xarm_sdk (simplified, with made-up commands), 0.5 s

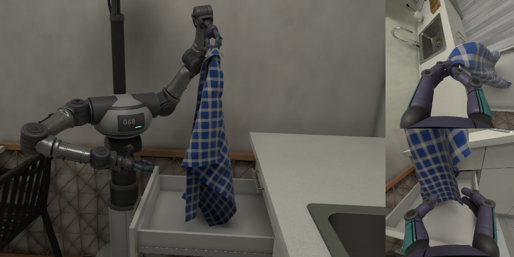R 341 -18 901, 32 92 -24, 94 -34 -7, 33, tips 0 -23 96, 8 22 97, -8 22 97. L 378 210 1309, 78 -15 -61, -60 -49 -64, 0, tips 0 5 96, 8 -2 97, -8 -2 97. Camera 1380 -451 1382, -83 48 -29, 49 87 2
right.set_servo_cartesian([340.8, -17.9, 900.9, -163.1, -75.6, 53.6])
right.set_gripper_position(340)
right.move_thumb(0.0, -22.9, 96.0)
right.move_index(7.6, 21.7, 97.0)
right.move_middle(-7.6, 21.7, 97.0)
left.set_servo_cartesian([378.1, 210.1, 1308.6, -133.9, -27.9, -76.8])
left.set_gripper_position(0)
left.move_thumb(0.0, 5.0, 96.2)
left.move_index(7.6, -1.6, 97.2)
left.move_middle(-7.6, -2.0, 96.7)

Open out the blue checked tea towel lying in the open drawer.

right.set_gripper_position(348)
right.move_thumb(0.0, -23.6, 96.4)
right.move_index(7.6, 21.9, 97.0)
right.move_middle(-7.6, 21.9, 97.0)
left.set_servo_cartesian([377.4, 209.6, 1308.5, -135.3, -30.5, -72.8])
left.move_thumb(0.0, -13.2, 85.1)
left.move_index(7.6, 12.9, 88.9)
left.move_middle(-7.6, 11.5, 89.2)
